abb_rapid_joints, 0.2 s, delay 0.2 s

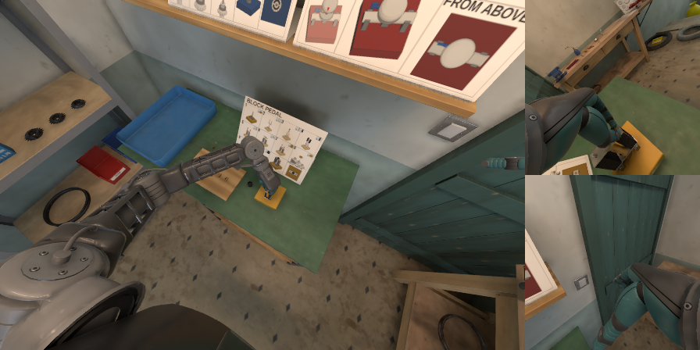R joints 113 61 -84 121 -115 98 -55, 539 -258 612, 49 29 -82, 50 -87 0, 96, tips 15 -12 123, 21 106 124, 4 106 125, -13 107 122. L joints 31 36 -44 90 82 -80 -77, 461 150 139, 2 0 -100, 30 96 0, 0, tips 17 -38 123, 16 -58 125, 7 -44 65, -10 -42 58. Torso joints 522. Base. Head 31 64. Camera 213 32 846, 38 22 -90, 51 -86 0
T_ROB_R: MoveAbsJ [113.3,60.8,-83.7,120.6,-115.4,98.4,-55.4], vmax, fine, tool0;
T_ROB_R: g_MoveTo 96.0;
T_ROB_R: Set_thumb [14.9,-12.0,123.1];
T_ROB_R: Set_index [21.1,105.7,124.2];
T_ROB_R: Set_middle [3.9,106.3,125.3];
T_ROB_R: Set_ring [-12.5,106.7,121.6];
T_ROB_L: MoveAbsJ [30.9,36.4,-44.3,89.8,81.7,-79.8,-76.5], vmax, fine, tool0;
T_ROB_L: g_MoveTo 0.0;
T_ROB_L: Set_thumb [17.1,-38.0,123.2];
T_ROB_L: Set_index [16.0,-57.8,124.5];
T_ROB_L: Set_middle [6.7,-44.3,64.8];
T_ROB_L: Set_ring [-10.0,-42.2,57.8];
Set_torso [522.5];
Set_base [0.0,0.0,0.0];
Set_head [30.5,63.9];

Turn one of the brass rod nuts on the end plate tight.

T_ROB_R: MoveAbsJ [113.3,60.9,-83.7,120.5,-115.4,98.3,-55.5], vmax, fine, tool0;
T_ROB_L: MoveAbsJ [40.1,30.1,-51.1,78.9,84.2,-95.5,-99.8], vmax, fine, tool0;
T_ROB_L: Set_thumb [15.2,-46.9,120.4];
T_ROB_L: Set_index [17.2,-49.9,122.5];
T_ROB_L: Set_middle [6.6,-45.0,63.3];
T_ROB_L: Set_ring [-10.0,-43.0,56.4];
Set_base [0.1,0.0,0.0];
